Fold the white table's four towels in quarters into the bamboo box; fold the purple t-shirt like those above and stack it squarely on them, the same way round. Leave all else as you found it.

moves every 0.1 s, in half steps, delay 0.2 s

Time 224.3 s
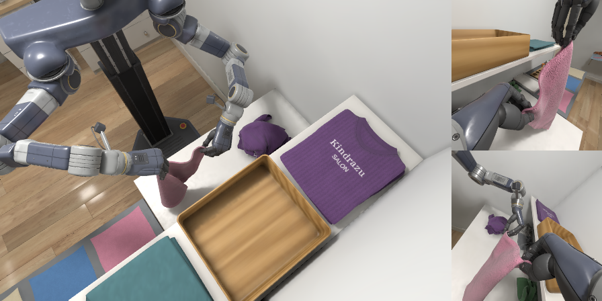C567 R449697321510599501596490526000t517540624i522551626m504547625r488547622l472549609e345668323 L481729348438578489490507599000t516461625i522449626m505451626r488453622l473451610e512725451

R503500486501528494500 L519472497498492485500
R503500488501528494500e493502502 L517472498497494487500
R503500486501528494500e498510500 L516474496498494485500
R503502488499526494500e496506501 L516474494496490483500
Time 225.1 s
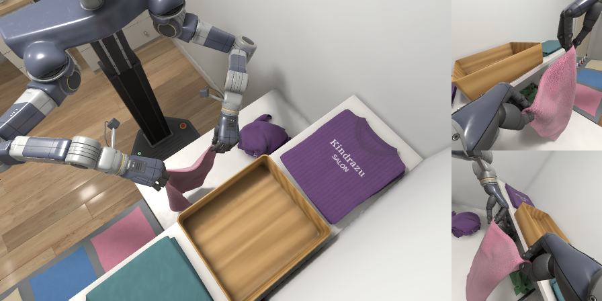C567 R451698313519598496596480482000t517540624i522551626m504547625r488547622l472549609e340669325 L491717345463590477479516596000t516461625i522448626m505450626r488453622l473451610e519713449

R507502489498526491500i496472485 L515470489496488476500
R507504489498528493500e507496498 L515468489496488476500
R505504489496528493500e516510494 L515466489496488476500
R507504489496528493500 L514466487496488476500
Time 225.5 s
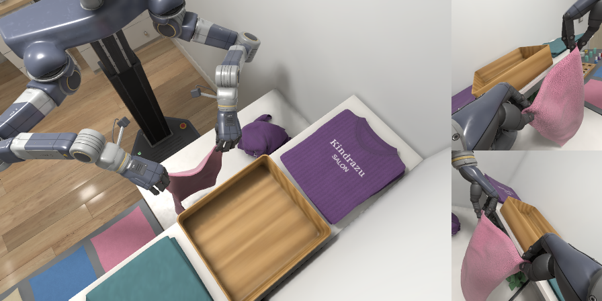C567 R453698311523597490590475466000t517540624i522551626m504547625r488547622l472549609e340669325 L495712343480594473474522594000t516461625i522448626m505450626r488453622l473451610e521707447

R507502487498526493500 L514466487495488478500
R507502489498524493500 L512468486495488480500
R506502493498522493500 L509474488497490481500
R503502497497516495500 L506480493497494487500e503472486
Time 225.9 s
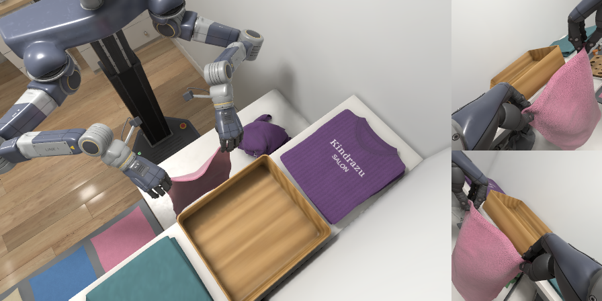C567 R455699307525595482579469447000t517540624i522551626m504547625r488547622l472549609e343670324 L500703339502595468470531590000t516461625i522448626m505450626r488453622l473451610e523698441

R500500498499508498500 L505488497498496493500e502480492
R500500500500504500500 L504494501e499494496
L500498502500500498500
hold
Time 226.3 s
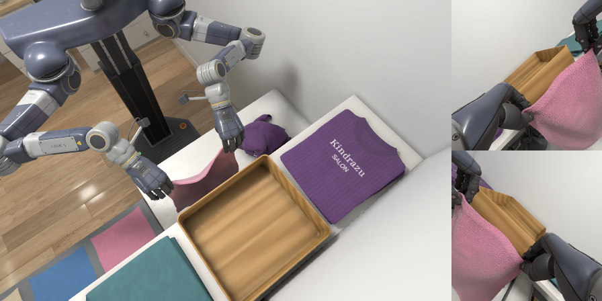C567 R456700305526594478572466440000t517540624i522551626m504547625r488547622l472549609e345670323 L502700337512594467468535588000t516461625i522448626m505450627r488453622l473451610e524694439

hold
hold
hold
hold
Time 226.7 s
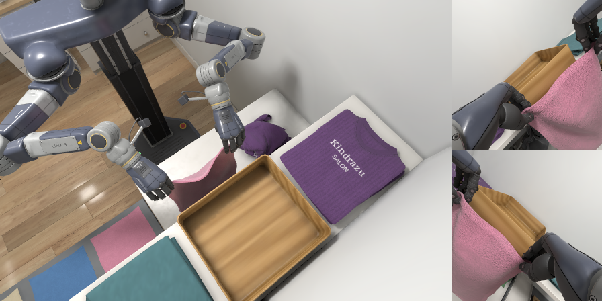C567 R456700305526594478572466439000t517540624i522551626m504547625r488547622l472549609e345670323 L502700337512594468469535588000t516461625i522448626m505450627r488453622l473451610e524694439

hold
hold
hold
hold
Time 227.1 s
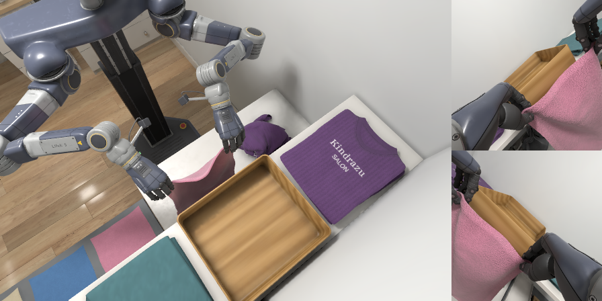C567 R456700305526594478572466439000t517540624i522551626m504547625r488547622l472549609e345670323 L502700337512594467469535588000t516461625i522448626m505450627r488453622l473451610e524694439

hold
hold
hold
hold
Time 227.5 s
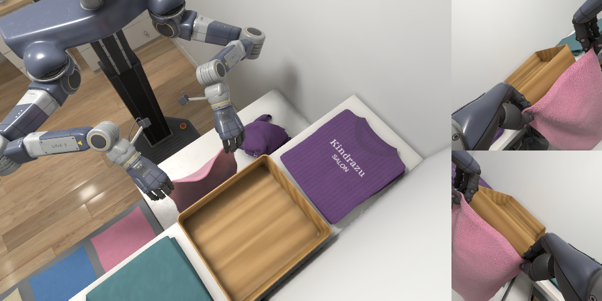C567 R456700305526594478572466439000t517540624i522551626m504547625r488547622l472549609e345670323 L502700337512594468469535588000t516461625i522448626m505450627r488453622l473451610e524694439

hold
hold
hold
hold
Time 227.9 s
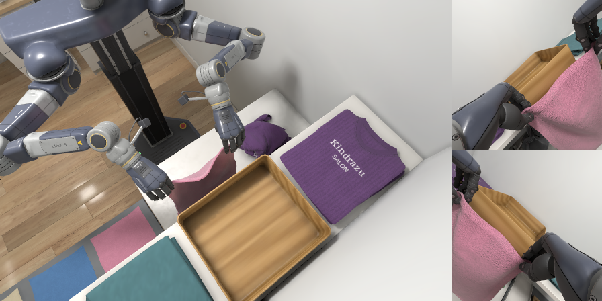C567 R456700305526594478572466439000t517540624i522551626m504547625r488547622l472549609e345670323 L502700337512594468469535588000t516461625i522448626m505450627r488453622l473451610e524694439

hold
hold
hold
hold
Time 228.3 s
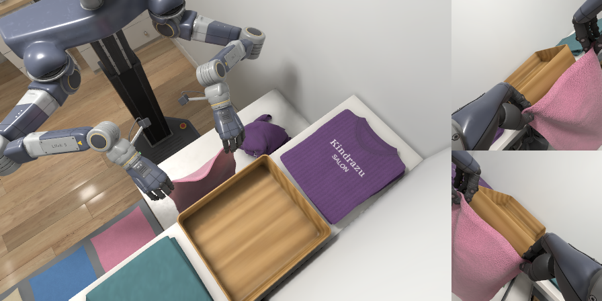C567 R456700305526594478572466439000t517540624i522551626m504547625r488547622l472549609e345670323 L502700337512594468469535588000t516461625i522448626m505450627r488453622l473451610e524694439

hold
hold
hold
hold
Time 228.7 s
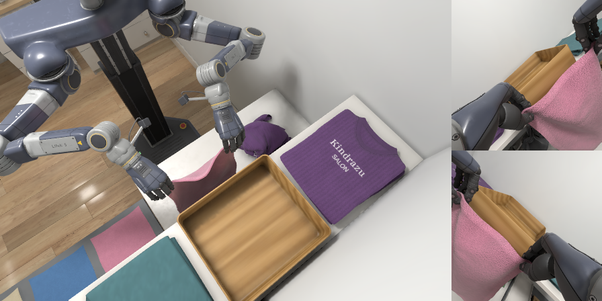C567 R456700305526594478572466439000t517540624i522551626m504547625r488547622l472549609e345670323 L502700337512594468469535588000t516461625i522448626m505450627r488453622l473451610e524694439

hold
hold
hold
hold
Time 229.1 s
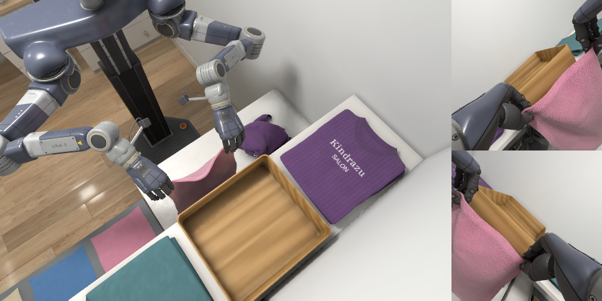C567 R456700305526594478572466439000t517540624i522551626m504547625r488547622l472549609e345670323 L502700337512594468469535588000t516461625i522448626m505450627r488453622l473451610e524694439

hold
hold
hold
hold
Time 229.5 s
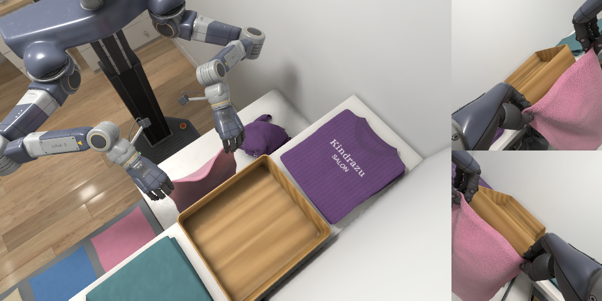C567 R456700305526594478572466439000t517540624i522551626m504547625r488547622l472549609e345670323 L502700337512594468469535588000t516461625i522448626m505450627r488453622l473451610e524694439

hold
hold
hold
R500502498 L502502500
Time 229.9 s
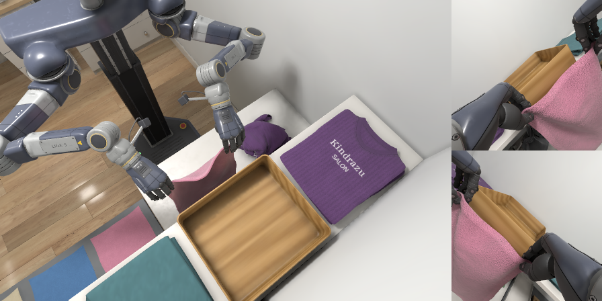C567 R456700305526594478572466439000t517540624i522551626m504547625r488547622l472549609e345670323 L502700337512594468469535588000t516461625i522448626m505450627r488453622l473451610e524694439

R502508490 L507508496
R504518483 L515518489
R506528477 L520528484500498502500
R503536480e505518497 L517538490501498502500
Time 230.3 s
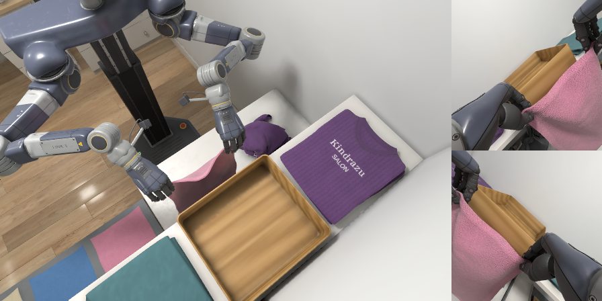C567 R457702303526594478572466439000t517540624i522551626m504547625r488547622l472549609e346671323 L503701336512594468469535588000t516461625i522448626m505450627r488453622l473451610e524695439

R498544489500500500500 L509546498
R494548501502500500500 L502550507502500500500
R492552508503500503500 L497552512504500501500
R491550510503500505500 L495548513506500501500e497520512
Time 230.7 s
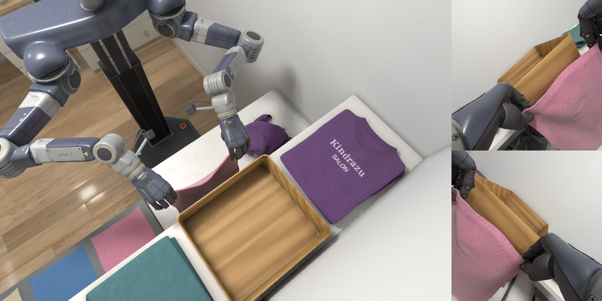C567 R457711299525594479572467439000t517540624i522551626m504547625r488547622l472549609e346677322 L507711334511594469468533589000t516461625i522448626m505450627r488453622l473451610e522702441

R488546514503498505500e498518501 L492546515506502501500e497518514
R485542519503498503500e493514502 L489542520506502501500e496520516
R484540525503498503500 L484540525506502501500e496520517
R480536530503498505500 L478536530506502501500
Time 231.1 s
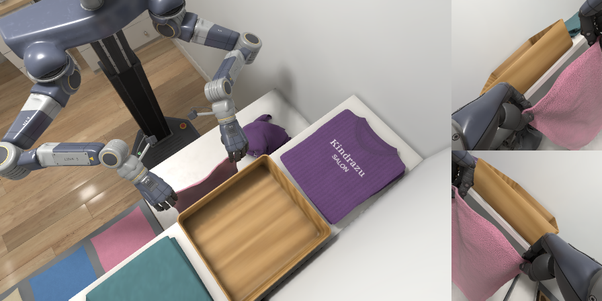C567 R456721301523595481574470439000t517540624i522551626m504547625r488547622l472549609e345681322 L506721336510596472468530590000t516461625i522448626m505450627r488453622l473451610e522705443

R477534534505498505500 L477534536506502501500
R474536537505498505500 L476536539506502501500
R472534538505498505500 L474534539505502503500
R472534540503498505500 L472532538505502503500e494516523
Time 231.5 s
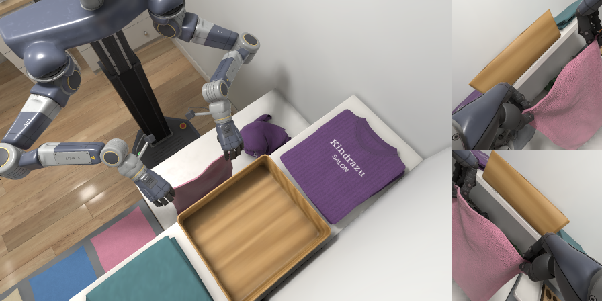C567 R451730308520597484576475440000t517540624i522551626m504547625r488547622l472549609e341686324 L501731344508597477469525592000t516461625i522448626m505450626r488453622l473451610e520712450

R472534540503498505500 L472534540506502501500
R474534539505498505500e488514507 L473534541508502502500
R474534537505498505500e488512507 L474534539508502502500
R476536537505498505500e492512506 L477536536506504501500
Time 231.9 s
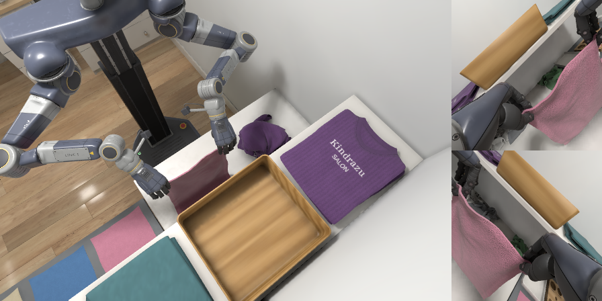C567 R444738317516598487578479440000t517540624i522551626m504547625r488547622l472549609e337690326 L495738352506598480470520593000t516461625i522448626m505450626r488453622l473451610e518716455

R479536534504498507500 L477538534506504501500
R480538532504496507500 L477536534508502502500
R478538532505496505500 L478536532510502502500
R477538534505498505500 L478538532508504502500
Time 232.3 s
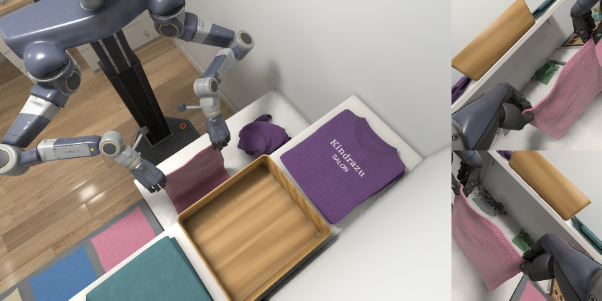C567 R439747324512599491579485441000t517540624i522551626m504547625r488547622l472549609e334693327 L489747360504599485472515595000t516461625i522448626m505450626r488453622l473451610e515720461

R479538534504498507500 L478538532508504502500
R480538532504496507500 L478538532508504502500e493506519
R478538530504496507500 L478538532508504502500
R480538532504496507500e497512505 L478538532508502502500
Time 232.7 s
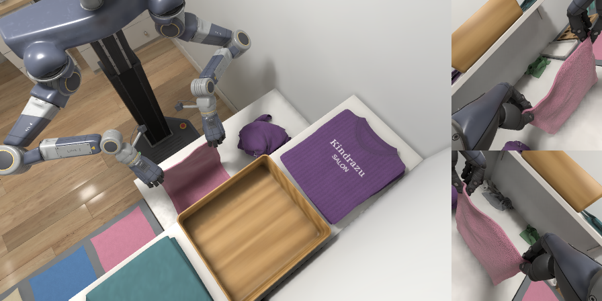C567 R435755331508599494581490442000t517540624i522551626m504547625r488547622l472549609e333697329 L485754366502600491474510596000t516461625i522448626m505450626r488453622l473451610e513723465

R480538532504498507500e499512504 L478538532508502502500
R481534528505498505500 L481536528508504502500
R484530523505498505500 L484530523508504502500
R489520518503498505500 L490520516
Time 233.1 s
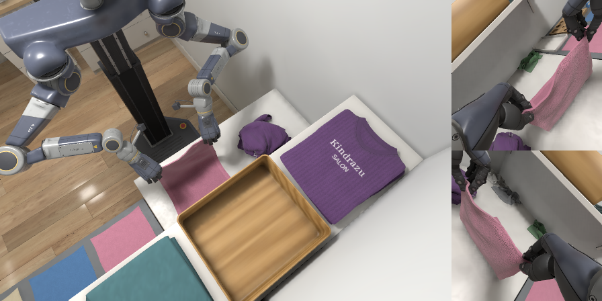C567 R430764338503600498583497444000t517540624i522551626m504547625r488547622l472549609e331701331 L480764373500600497476503597000t516461625i522448626m505450626r488453622l473451610e510725470

R493512511 L493512511502500500500
R497504505
R497500503 L499500504
hold
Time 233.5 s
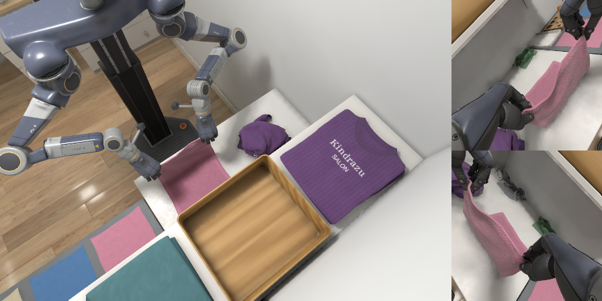C567 R428768341500600500584500445000t517540624i522551626m504547625r488547622l472549609e331703332 L477768376500600500477500597000t516461625i522448626m505450626r488453622l473451610e509726471

hold
hold
hold
hold
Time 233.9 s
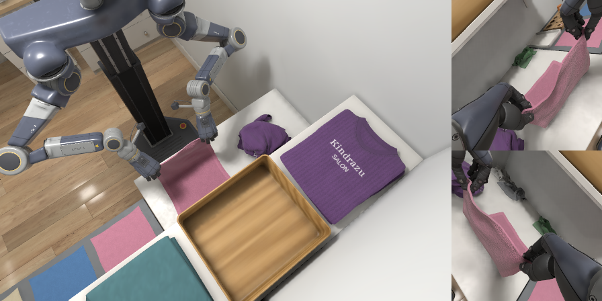C567 R427769341500600500584500445000t517540624i522551626m504547625r488547622l472549609e331703332 L477769377500600500477500597000t516461625i522448626m505450626r488453622l473451610e509726472

hold
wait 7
R502502499502500500500 L501502496
R506506493501500502500 L506504491502500500500
R510510484503502505500 L513510482506498501500
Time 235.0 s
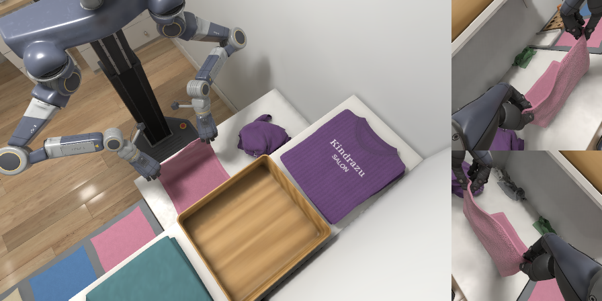C567 R428769341500600500584500445000t517540624i522551626m504547625r488547622l472549609e331703332 L478769376500600500477500597000t516461625i522448626m505450626r488453622l473451610e509725471

R514514475505504505500 L516516475508496502500
R520520470504504507500 L520520468508496502500
R522524468506504508500e540492479 L523524464510496502500
R522526468506504508500 L526526463510496502500
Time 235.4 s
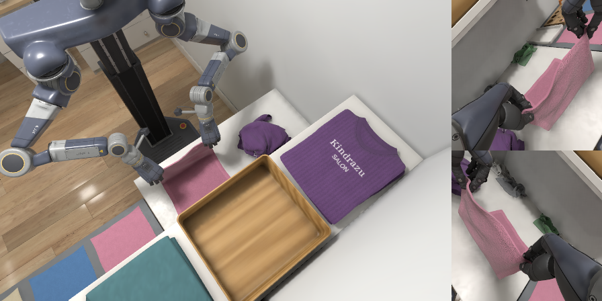C567 R431772336495600503582506444000t517540624i522551626m504547625r488547622l472549609e337702329 L481772371498600506475494597000t516461625i522448626m505450626r488453622l473451610e511726464

R520526468506504508500 L525526465510496500500
R520526470506504508500 L523526466510496500500e506492452
R520528470506504510500 L521528466510496502500e505492454
R520530470506504510500 L523530466508496502500e501494455
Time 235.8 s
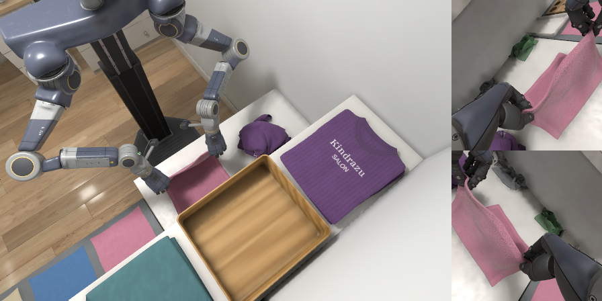C567 R435778329490599508580513442000t517540624i522552626m504547625r488547622l472549609e343702326 L486778364496599513473486595000t516461625i522448626m505450626r488453622l473451610e512726457

R520530470506504508500 L523530466508496502500
R519532472507504506500 L523530466510496502500
R517534471506504508500 L522534468510496502500
R517534471504504507500 L520534470508496502500
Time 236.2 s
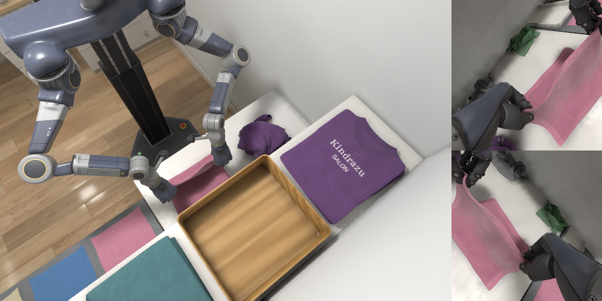C567 R440786322483597514577522440000t517540624i522552626m504547625r488547622l472549609e354703324 L492785355493597522470477593000t516461625i522448626m505450626r488453622l473451610e512724444

R519534474504504507500e546510499 L520534470507494504500
R516536475506504508500e548510499 L519536472509496504500
R517536473506504508500 L521538472510496502500
R516536475504506507500 L519538472508494502500
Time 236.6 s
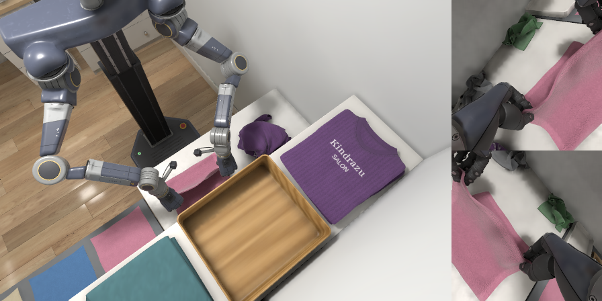C567 R444793316478596519574529439000t517540624i522552626m504547625r488547622l472549609e361705324 L497793349490596527468471590000t516461625i522448626m505450626r488453622l473451610e510724437

R516538477504506507500 L519536474508494502500
R514540477507506506500 L516538475508494502500
R513540479507506506500 L516540477508494502500
R511538482505506505500 L513538482508494502500
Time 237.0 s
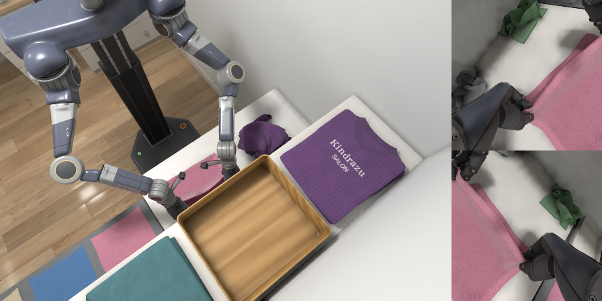C567 R448803310473593526569537438000t517540624i522552626m504547625r488547622l472549609e374710326 L501803342486593534465463586000t516461625i522448626m505450626r488453622l473451610e505723423

R508534485503506505500 L512532484506494501500
R504522491501504502500 L509522490
R503512497500502502500 L503512497500498500500
R500504498500502500500 L500504502500498500500
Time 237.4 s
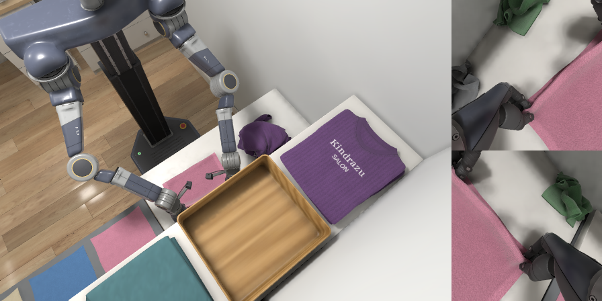C567 R450810307470591530565542437000t517540624i522552626m504547625r488547622l472549609e382715330 L504810338483591538462458583000t516461625i522449626m505450626r488453622l473451610e498723414

R500500502
hold
hold
hold
Rt505541475 L500498502i498514495
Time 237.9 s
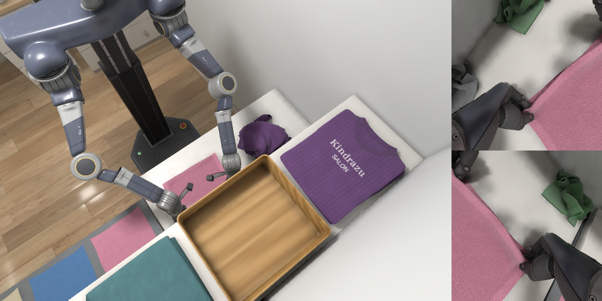C567 R450811306471591530564542436000t517540624i522552626m504547625r488547622l472549609e383716330 L504811338482591538462458582000t516461625i522449626m505450626r488453622l473451610e497723413

Rt503532483i497479490m501493495r500502500l500502500 Lt501482493i499509496m500505497r500498500l499497500
R500498502t500513494i499494496m500503498r500507500l500505500 L500498502t500493497i499501498m499498498r500493500l500497499
Rt498498500i499506500m499509500r500508500l500507500 Lt499501499i500493500m499493499r500493499l500490500
Rt497496501i499505499m499509500r500508500l500506500 Lt499502500i499495500m500493499r500492500l500491500
Rt497494502m499508501l500505500 Lt500503500m500495499r500495500
Rt498493501i499503499m500507501r500505500l500506500 L500498502t500504500i500497499m500495500r500494500l500495500
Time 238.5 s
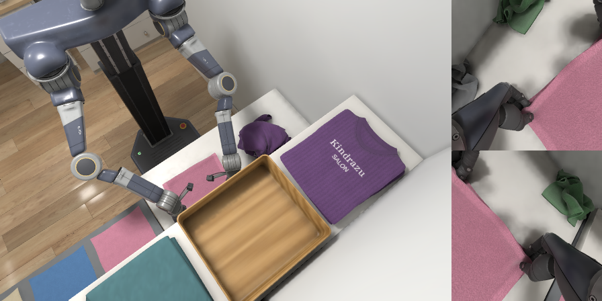C567 R451811306470591530564542436000t517541623i522557626m504553624r488554622l472555609e383716330 L504811338482591538462458582001t515461624i521444626m504446625r488447621l473445609e497723413

Rt500496500i500502500m500503500 Lm500497500l500497500
R500498500t500498500 Li500498500m500499501r500498500
L498498501
Rt500498500i500502500m500502500r500503500l500503500 Lt500503500i500498500m500498500r500498500l500497500
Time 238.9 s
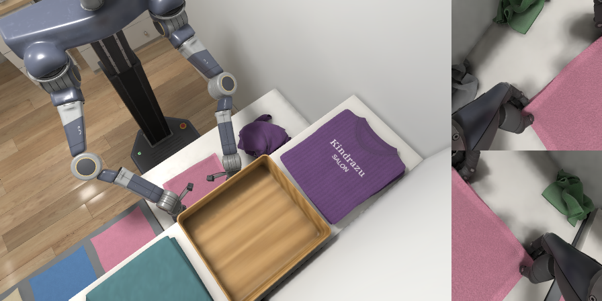C567 R451811306470591530564542436011t514534625i521560625m504560625r488559622l472561609e383716330 L505811338483591538462458582009t515465624i521441625m504440625r488440621l473438609e497723413

L500498500i500498500
R498498500t500497500i500503500m500503500r500503500l500503500 Lt500504500i500496500m500496500r500496500l500496500
Rt500497500i500503500m500503500r500503500l500503500 Lt500503500m500497500
R500498500t501497500i500503500m500503500r500503500l500503500 L500498502t500504500i500496500m500496500r500495500l500496500
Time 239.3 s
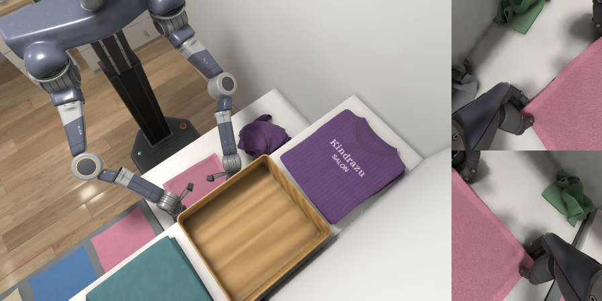C567 R451811306470591530564542436014t515533625i521561625m504561625r488562622l472564609e383716330 L505811338483591538462458582013t515467624i521439625m504439625r488439621l473436609e497723413

Rt501496500i500504500m500504500r500504500l500504500 L502498500t500504500i500497500m500496500
R500498500 Lt500504500i500496500m500496500r500496500l500496500
R500498500t500495500i500504500m500504500r500504500l500504500 L500496500t500504500i500496500m500496500r500496500l500496500
R502496500t500497500i500503500 L500496500t501504500i500496500m500496500r500496500l500496500
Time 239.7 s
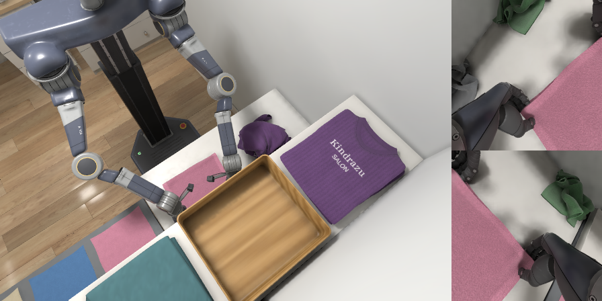C567 R451811305470591530564542436023t515528625i521565625m504566625r488566622l472568609e384716331 L505811337482591538461458582023t515472624i521434625m504434625r488433621l473432609e496723412

R502496500t500495500i500505500m500505500r500505500l500505500 L500496500t501504500i500496500m500496500r500496500l500496500
R500496498t500497500i500503500m500503500r500503500l500503500 L500496498t500504500i500496500m500496500r500496500l500496500
R500496498t500495500i500505500m500505500r500505500l500505500 L500496498t500504500i500496500m500496500r500496500l500496500
R500496498t500497500i500503500m500503500r500503500l500503500 L502496500t500504500i500496500m500496500r500496500l500496500
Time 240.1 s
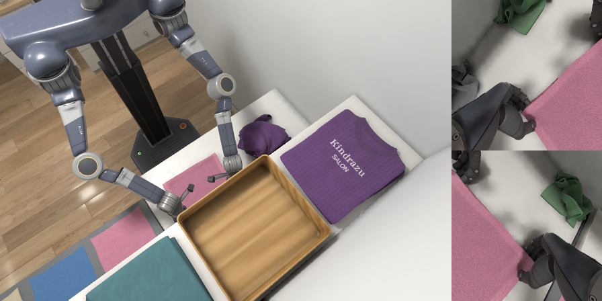C567 R452811305470591530564542436032t515524625i521570625m504570625r488571622l472573609e384716331 L505811337482591538462458582033t515477624i521429625m504429625r488428621l473427609e496722411

R500496500t500495500i500505500m500505500r500505500l500505500 L502496500t500505500i500496500m500496500r500496500l500496500
R502494500t500497500i500503500m500503500r500503500l500503500 L502494499i500497500m500497500r500497500l500497500
R502486499498498500500t500495500i500504500m500504500r500504500l500504500e505488497 L502486499498500500500i500498500l500498500
R499474496495498497500 L502474500494500499500t500503500i500497500m500497500r500497500l500497500
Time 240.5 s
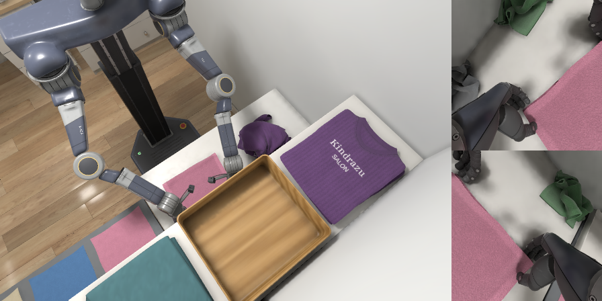C567 R452810304470591530564542436040t515520625i521574625m504575625r488575622l472577609e385716331 L506810336482591538462458582042t515481624i521425625m504424625r487424622l472422609e495722410

R499458494491496494500t500492500i500508500m500507500r500508500l500507500 L504458501491500496500e533490525
R499448496490494491500t500497500i500503500m500503500r500503500l500503500 L506448501487502495500e541486533
R500458500492486490500t500493500i500507500m500507500r500507500l501504500 L507450506487504495500e537492536
R500478508494476490500t500497500i500503500m500503500r500503500l500502500 L505460514488508497500
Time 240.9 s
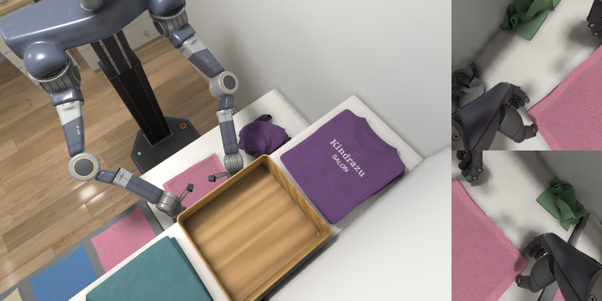C567 R453805303472592526567538436051t515514625i521580625m504580625r488580622l472582609e382712328 L507805335484592535461462584049t515485624i521421625m504421625r487421621l472419609e500721414

R501488515496472491500t500493500i500507500m500507500r500507500l500506499 L502470519490512498500
R502492519496472491500t500496500i500503500m500503500r500503500 L500476525490512498500
R504492524496472493500t500494500i500505500m500506500r500506500l500505499 L497478530490510498500
R504492528498472493500i500504500l500504499e488500499 L496480534490510498500
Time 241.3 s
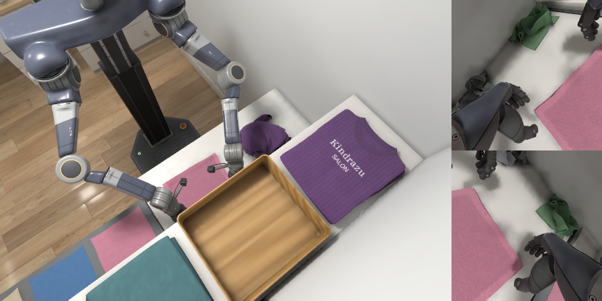C567 R453799303476595517579530446063t515508625i521586626m504586625r487587622l472588609e375710326 L508796337489596527465471589050t515485624i521421625m504420625r487420621l472418609e507720423

R505494530498472491500t500495500i500505500m500506500r500505500l500504498e490500500 L495484536490510498500
R505494530496474491500t500495500i500505500r500504500l500504498 L497486538488512497500
R506496534496474491500t500495500i500505500m500505500r500504500l500504498 L496484540488512497500
R508496535496472493500t500495500i500505500m500505500r500505500l499506497 L493486544490510498500
